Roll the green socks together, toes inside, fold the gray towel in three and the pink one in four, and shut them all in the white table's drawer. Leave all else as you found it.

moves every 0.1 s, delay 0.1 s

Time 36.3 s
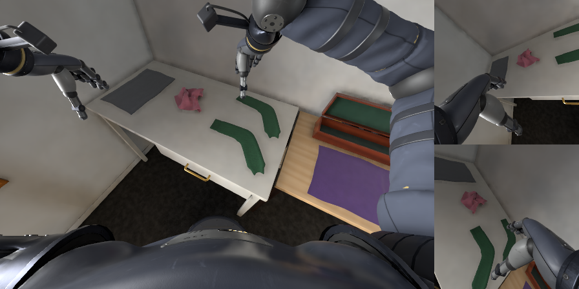C557 R516565346500600500500500600096t515488623i521606624m504606625r487607622l472604602e594540310 L418565327500600500500500400096t515512623i521394624m504394625r487393622l472396602e365525241 E500557

B500500578
B500500580
R500499499 B500500581
B500500579
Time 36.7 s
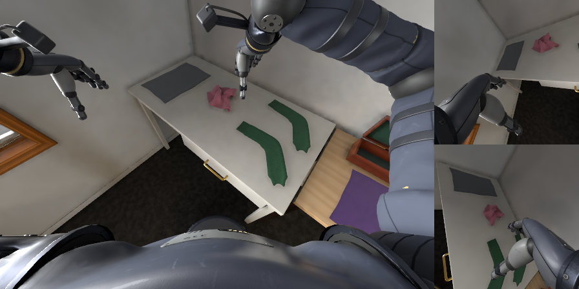C557 R516565346500600500500500600096t515488623i521606624m504606625r487607622l472604602e591540313 L418565327500600500500500400096t515512623i521394624m504394625r487393622l472396602e364525237 E500557

B500500576
B500500572
B500500567
B500500560
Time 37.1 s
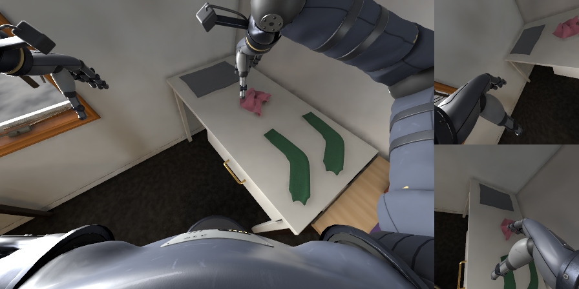C557 R516565346500600500500500600096t515488623i521606624m504606625r487607622l472604602e592540312 L418565327500600500500500400096t515512623i521394624m504394625r487393622l472396602e364525238 E500557

L501500500 B500500552
R502500500 B500500543
L502500500 B500500533
B500500523
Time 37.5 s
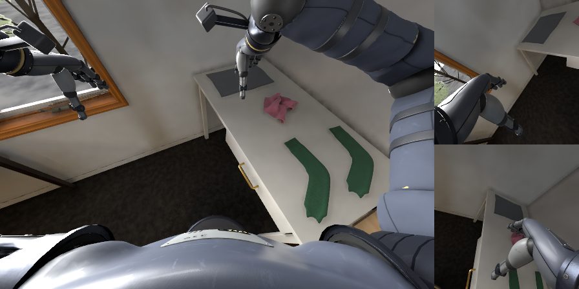C557 R516565346500600500500500600096t515488623i521606624m504606625r487607622l472604602e594540310 L418565327500600500500500400096t515512623i521394624m504394625r487393622l472396602e365525241 E500557

B500500513
R502500500 L502499501 B503500503
B511500494
B524500486
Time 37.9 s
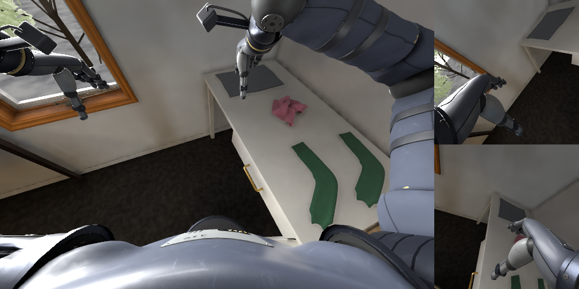C557 R517565346500600500500500600096t515488623i521606624m504606625r487607622l472604602e595540311 L418565327500600500500500400096t515512623i521394624m504394625r487393622l472396602e365524244 E500557

L500502504 B537499478
R501503506 B548499472
L501502506 B556498469
B561498467
